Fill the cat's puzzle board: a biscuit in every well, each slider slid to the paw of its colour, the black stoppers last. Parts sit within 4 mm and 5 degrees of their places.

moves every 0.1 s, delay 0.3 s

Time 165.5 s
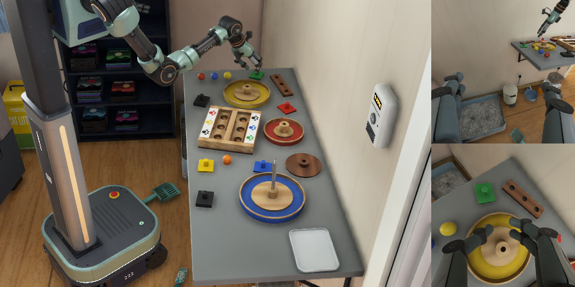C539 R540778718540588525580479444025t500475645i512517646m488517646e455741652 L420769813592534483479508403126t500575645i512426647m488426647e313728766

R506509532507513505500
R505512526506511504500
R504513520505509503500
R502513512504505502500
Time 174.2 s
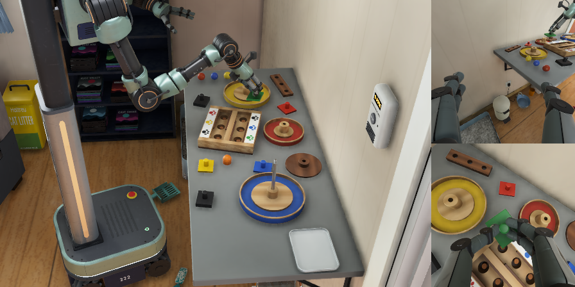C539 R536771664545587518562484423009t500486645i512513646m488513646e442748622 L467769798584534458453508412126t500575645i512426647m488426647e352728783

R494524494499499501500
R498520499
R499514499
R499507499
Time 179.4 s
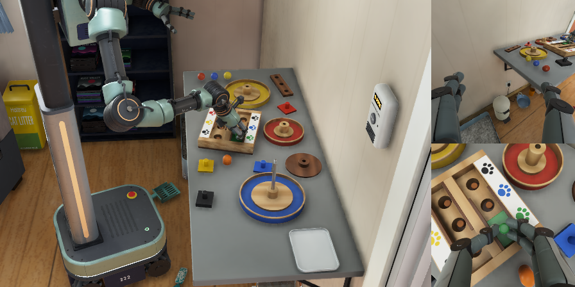C539 R521790625533589531571498429009t500486645i512513646m488513646e435726566 L467769798584534458453508412126t500575645i512426647m488426647e352728783

Rt500499500i500501500m500501500
Rt500498500i500502500m500502500
Rt500497500i500503500m500503500
Ri500503500m500503500
hold
Rt500499500i500502500m500503500
Rt500499500
Rt500499500
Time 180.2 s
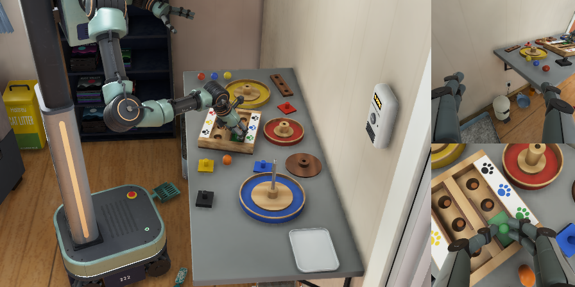C539 R521790625533589531571498429017t500482645i512517646m488517646e435726566 L467769798584534458453508412126t500575645i512426647m488426647e352728783

Rt500499500i500501500
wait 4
R499499500
hold
hold
R499490500t500499500i500501500
R500481499500502500500
R502475495499506501500
R504476491499511503500
R507482489499515503500
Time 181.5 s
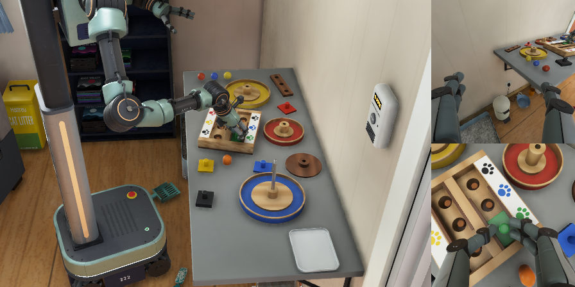C539 R521787625533589531570498429021t500481645i512518646m488518646e436723563 L467769798584534458453508412126t500575645i512426647m488426647e352728783

R509488487499518503500
R509494486499518503500
R509497485498518502500
R509499485498519502500
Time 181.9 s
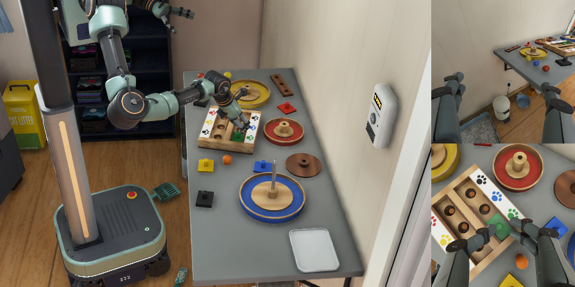C539 R523780622535590525560499420022t500480645i512519646m488518646e440718560 L467769798584534458453508412126t500575645i512426647m488426647e352728783

R509500486499520501500
R509500486499520501500
R509500485499519500500
R509500485499519499500
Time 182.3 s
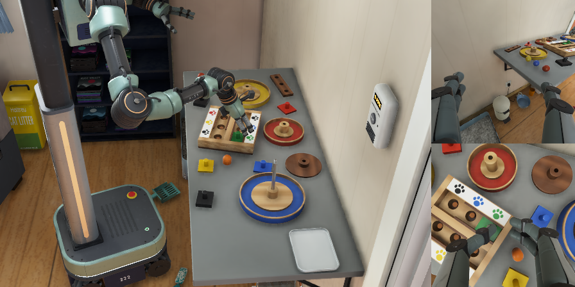C539 R527778616536592514537499407022t500480645i512519646m488518646e442719561 L467769798584534458453508412126t500575645i512426647m488426647e352728783

R509500486499519499500
R509500486499519499500
R508500486499518498500
R508500485499519497500
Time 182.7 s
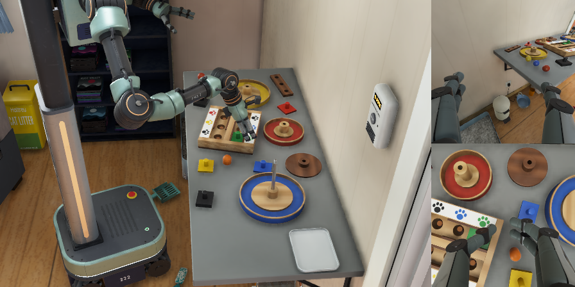C539 R531779610538592503511498401022t500480645i512519646m488518646e443722564 L467769798584534458453508412126t500575645i512426647m488426647e352728783

R509501485499519497500
R509501486500518496500
R508503486500518496500
R508504487499516496500
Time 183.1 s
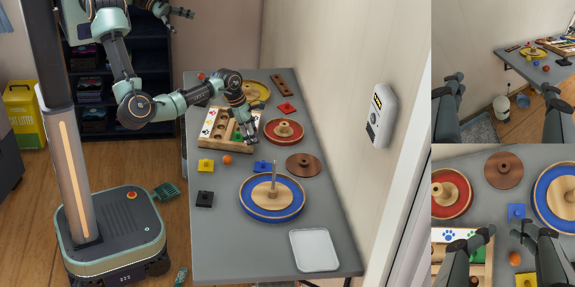C539 R535779604539592491483497401022t500480645i512519646m488518646e444725568 L467769798584534458453508412126t500575645i512426647m488426647e352728783

R507506489499514496500
R505510491500511497500
R503513493500509497500
R502513495500506498500
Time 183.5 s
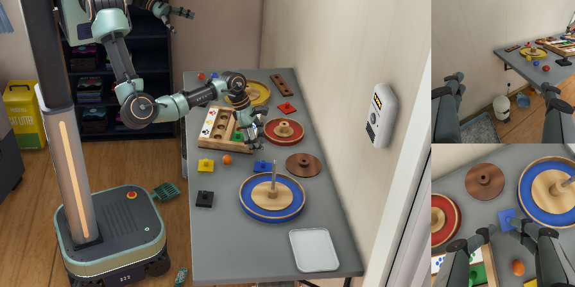C539 R539781598540589481459499409022t500480645i512519646m488518646e445729572 L467769798584534458453508412126t500575645i512426647m488426647e352728783

R501510498
R500506499
hold
hold
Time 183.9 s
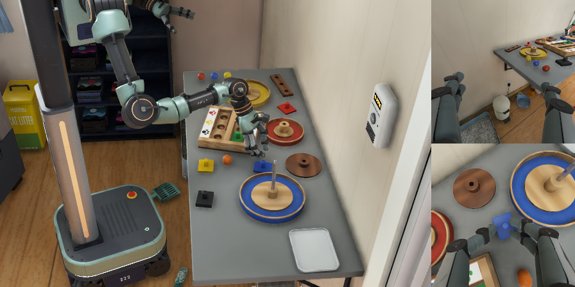C539 R541786595541588475447500415022t500480645i512519646m488518646e445732577 L467769798584534458453508412126t500575645i512426647m488426647e352728783

R499499499
hold
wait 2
R500506499500502500500
R501512498500503500500
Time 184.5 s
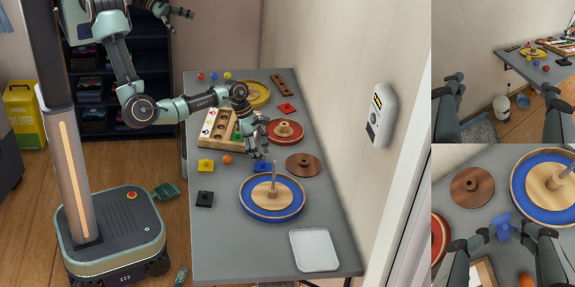C539 R541787595541588475447500415022t500480645i512519646m488518646e445733578 L467769798584534458453508412126t500575645i512426647m488426647e352728783

R501515498
R500515498499501499500
R499512498
R499509499
hold
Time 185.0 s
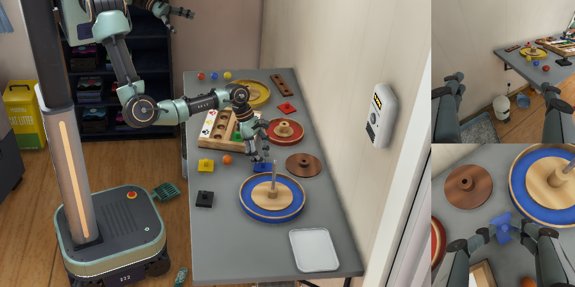C539 R542792594540588474445500417022t500480645i512519646m488518646e445735580 L467769798584534458453508412126t500575645i512426647m488426647e352728783

R499501500
hold
hold
Rt500503500i500497500m500496500
